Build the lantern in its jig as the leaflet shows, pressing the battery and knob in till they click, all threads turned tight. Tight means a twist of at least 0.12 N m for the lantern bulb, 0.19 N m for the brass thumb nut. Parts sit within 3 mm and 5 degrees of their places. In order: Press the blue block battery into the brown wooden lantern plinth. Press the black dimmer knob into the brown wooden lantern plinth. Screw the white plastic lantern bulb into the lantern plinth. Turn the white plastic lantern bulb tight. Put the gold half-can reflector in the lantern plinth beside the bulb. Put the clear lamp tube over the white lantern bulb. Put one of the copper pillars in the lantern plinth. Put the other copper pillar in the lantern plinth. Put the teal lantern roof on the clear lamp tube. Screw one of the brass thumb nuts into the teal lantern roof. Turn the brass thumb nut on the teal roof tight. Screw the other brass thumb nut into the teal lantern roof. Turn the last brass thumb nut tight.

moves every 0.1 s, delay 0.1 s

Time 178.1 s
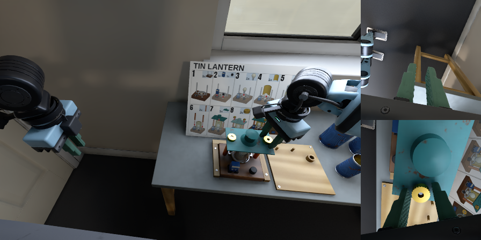C550 R570610322499600499460500591034e623546267 L432595307500600500504500600017e365530269 E506550

R500499500500442500500
R500500500500443500500
R501500500500442500500e499496501
R501500500501441500500
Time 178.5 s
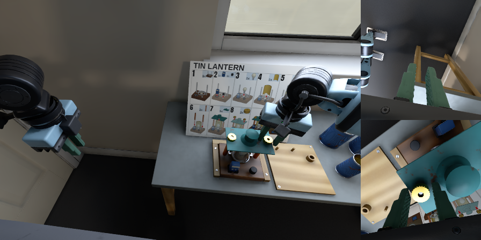C550 R570609322499600498405500530034e623546268 L432595307500600500504500600017e365530269 E506550

R500500500501446500500
R500501500500456500500
R500500500500471500484
R500500500500487499500
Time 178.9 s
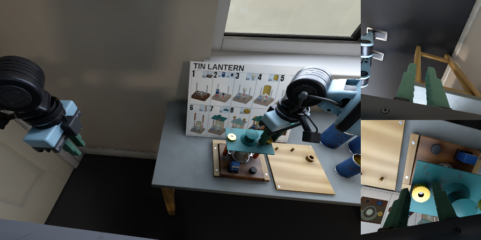C550 R570610322499600498410499456026e623546268 L432595307500600500504500600017e365530269 E506550

hold
R500500500500500500500
R500500500500511500500
R500500500500529500492e500499500
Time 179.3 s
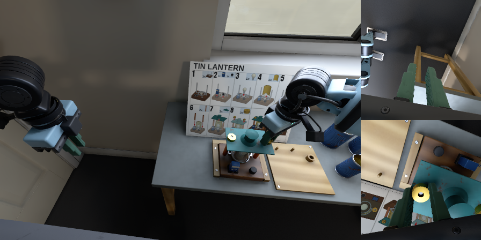C550 R570610322500600498411499455025e623546268 L432595307500600500504500600017e365530269 E506550

R500500500500545500500
R500500500500555500500
R500500500500558500500e501501499
R500500500500558500500
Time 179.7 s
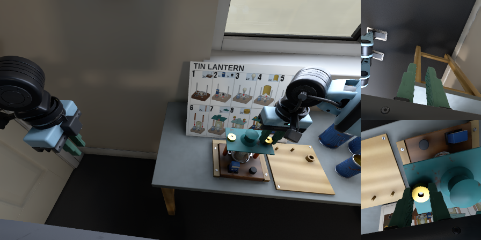C550 R570610322500600499402500522025e623546268 L432596307500600500504500600017e365530269 E506550

R500500500500558500500
R500500500500558500500
R500500500500558501500e501500499
R500500500500557501500
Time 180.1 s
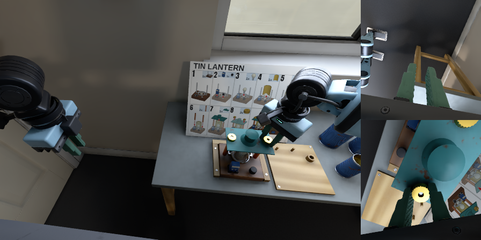C550 R570610322499600499452500588025e623547268 L432595307500600500504500600017e365530269 E506550

R500500500500557500500
R500500500500558500500
R500500500500558500500e500500500
R500500500500557500500
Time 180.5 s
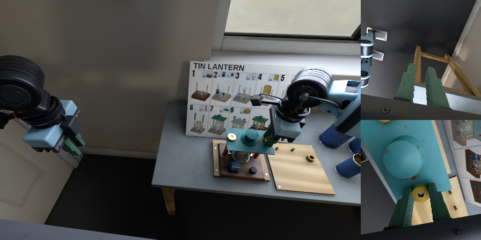C550 R570610322500600500545500590025e623547267 L432595307500600500504500600017e365530269 E506550

R500500500500557500500
R500500500500558500500
R500500500500558500500e500501500
R500500500500558501500
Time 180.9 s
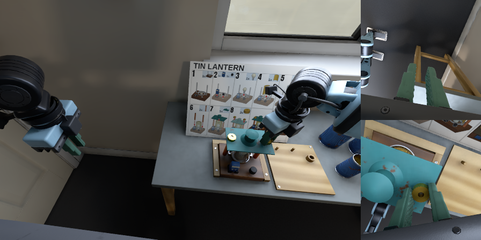C550 R570610322501600500597499526025e623548267 L432595307500600500504500600017e365530269 E506550

R500500500500559501500
R500500500499560500500e500500500
R500500500499561500500
R500500500500561500500
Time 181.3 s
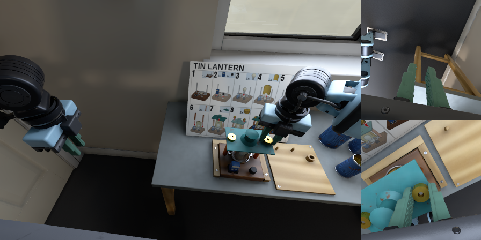C550 R570610322501600500587499451024e623549268 L432595307500600500504500600017e365530269 E506550

R500500500500561500500
R500500499500560500500
R500500499500559500500e500501500
R500500500500550500500
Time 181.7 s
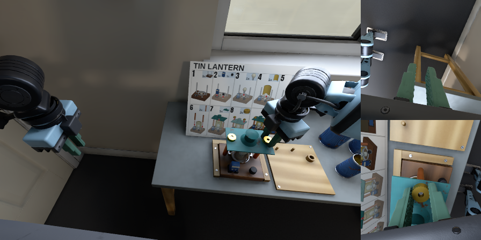C550 R570610322501600499517499401024e623551267 L432595307500600500504500600017e365530269 E506550

R500500500500538500500
R500500500500522500500
R500500500500509500500
hold
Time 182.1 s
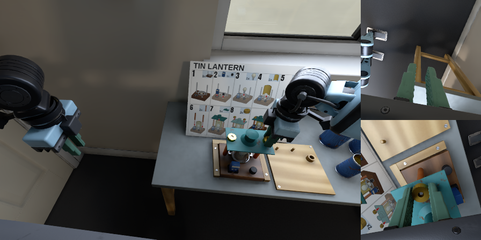C550 R570610322501600499470499405024e623551267 L432595307500600500504500600017e365530269 E506550

hold
R500500500500500500510
hold
hold
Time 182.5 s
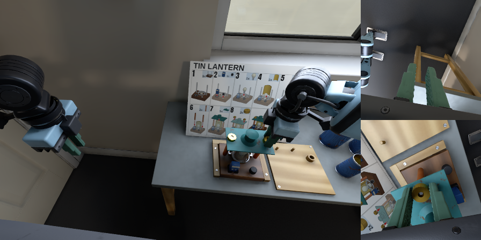C550 R570610322501600499469499405034e623551267 L432595307500600500504500600017e365530269 E506550

hold
R500500500500497500500
R500500500500482500500
R500500500500464500500
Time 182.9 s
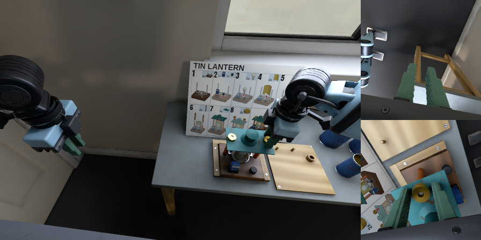C550 R570610322501600499474499403034e623551267 L432595307500600500504500600017e365530269 E506550

R500500500500450500500
R500500500500443500500e500494501
R500500500500441500500
R500500500500440500500
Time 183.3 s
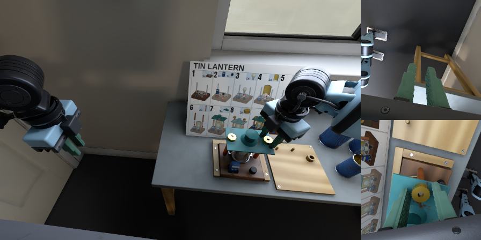C550 R570610322501600499556499417034e623549268 L432595307500600500504500600017e365530269 E506550

R500500500500440500500
R500500501500440500500
R500500501500440500500e501494500
R499500500500439500500
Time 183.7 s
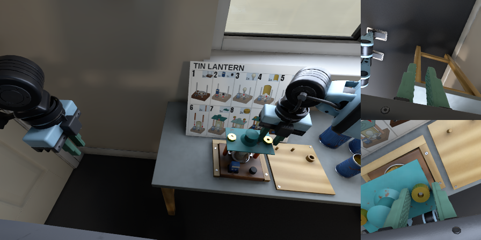C550 R570610322501600500598499480034e623549268 L432595307500600500504500600017e365530269 E506550

R500499499500440500500
R500500500500442500500
R500500500500443500500
R500500500500443500500
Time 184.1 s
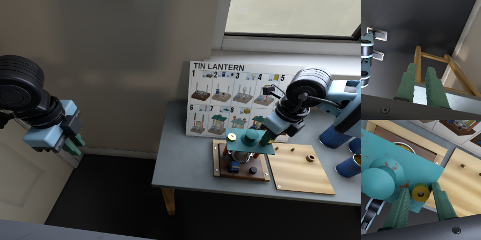C550 R570610322500600500571500570034e623548268 L432595307500600500504500600017e365530269 E506550

R500500500500443500500e501496499
R500500500500442501500
R500500500500442501500
R500501499500443500500
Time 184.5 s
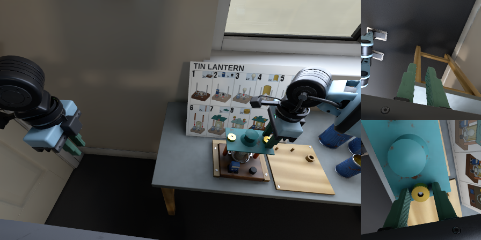C550 R570610322499600499505501600034e623547268 L432595307500600500504500600017e365530270 E506550

R500500500501443500500e500496501
R500500500500443500500
R500499500500442500500
R500500500500442500500
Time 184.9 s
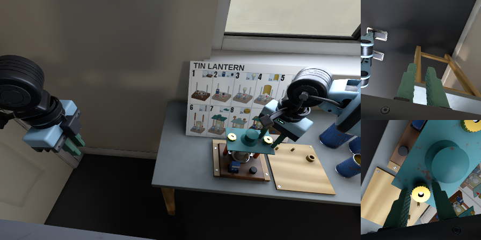C550 R570610322499600499428500570034e623546268 L432595307500600500504500600017e365530269 E506550

R500500500500442500500
R500500500500441500500e499496501
R500500500500445500500
R500500500501455500500
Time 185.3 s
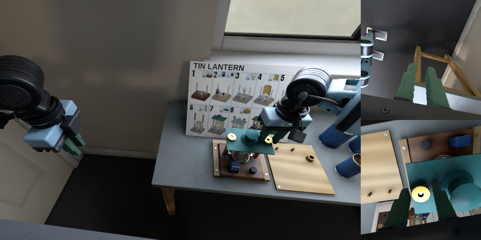C550 R570610322499600498402499482034e623545268 L432595307500600500504500600017e365530270 E506550

R500501499500468500484
R501500500500484500500
hold
hold
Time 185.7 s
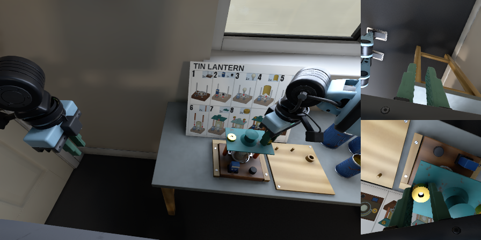C550 R570610322500600498411499454025e623546268 L432596307500600500504500600017e365530270 E506550

R500500500500507500500
R500500500500525500492
R500500500500542500500e500500500
R500500501500553500500
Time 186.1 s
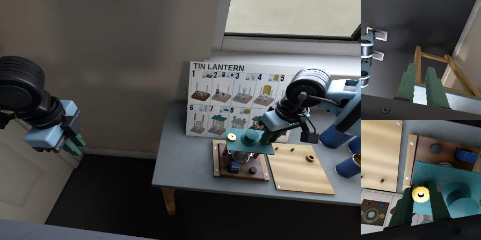C550 R570610322499600498403499477024e623546268 L432595307500600500504500600017e365530270 E506550

R500500501500558500500
R500500501500559500500e500500500
R500500501500558500500
R500500501500557500500
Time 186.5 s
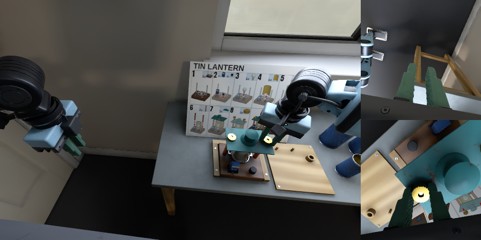C550 R570610322499600499418500557024e623546268 L432595307500600500504500600017e365530270 E506550

R500500500500557500500
R500500500500558500500e500500500
R500500500499558500500
R500500500499557500500
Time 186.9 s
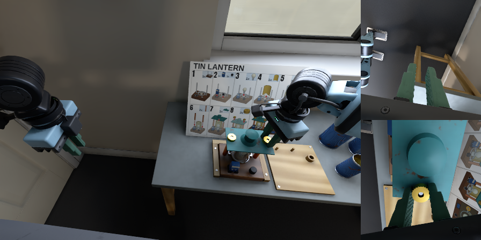C550 R570610322499600500489500599024e623547267 L432595307500600500504500600017e365530269 E506550

R500500500500557500500
R500500500500557500500e500500500
R500500500500558500500
R500500500500558500500
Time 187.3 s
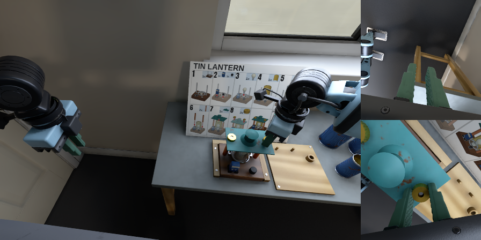C550 R570610322500600500574500567024e623548268 L432595307500600500504500600017e365530269 E506550

R500500500500557500500
R500500500500558500500
R500500500500560500500e500500500
R500500500500560500500
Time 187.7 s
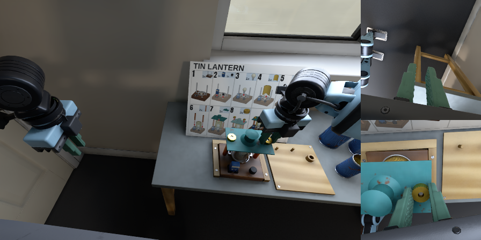C550 R570610322501600500600499498024e623549268 L432595307500600500504500600017e365530269 E506550

R500500499500560500500
R500500499500560500500
R500500499500560501500e500501500
R500500500500561501500
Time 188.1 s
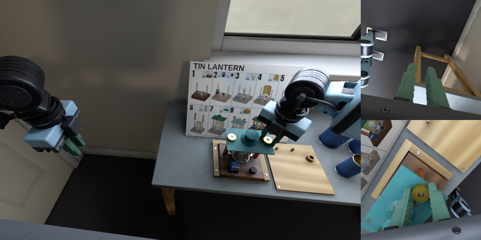C550 R570610322501600499562499421024e623550268 L432595307500600500504500600017e365530269 E506550

R500500500500560500500
R500500500500552500500
R500500500500541500500
R500500500500526500500
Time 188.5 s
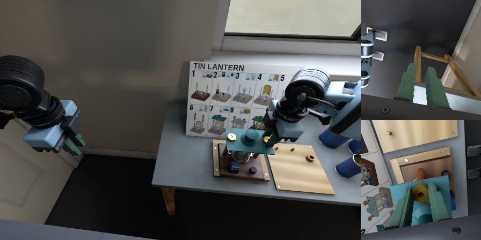C550 R570610322501600499486499401024e623551267 L432595307500600500504500600017e365530269 E506550

hold
hold
R500500500500500500510
hold
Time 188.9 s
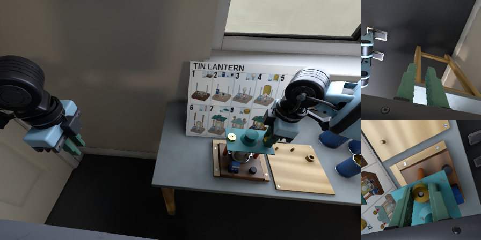C550 R570610322501600499470499405024e623552267 L432595307500600500504500600017e365530269 E506550

hold
hold
hold
R500500500500486500500
R500500500500467500500e500495501
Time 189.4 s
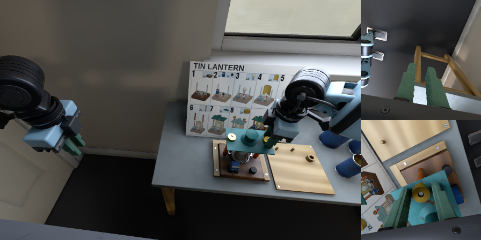C550 R570610322501600499472499404034e623552267 L432595307500600500504500600017e365530269 E506550

R500500500500452500500
R500500500500444500500
R500500500500441500500
R500500500500440500500e500495501
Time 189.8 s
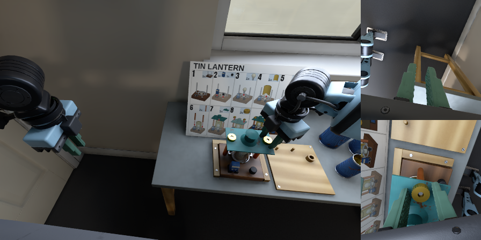C550 R570610322501600499543499410034e623550267 L432595307500600500504500600017e365530269 E506550

R500500500500440500500
R500500500500440500500
R499500500500440500500
R499500500501440500500
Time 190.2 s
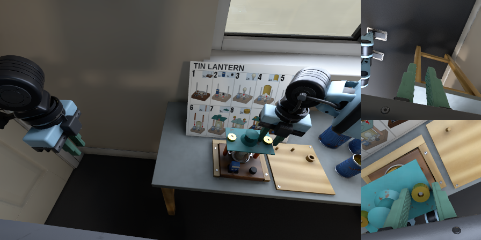C550 R570610322501600500599499487034e623549268 L432595307500600500504500600017e365530269 E506550

R500500500501440500500e501494500
R500500500500441500500
R500499501500443500500
R500500500500443500500
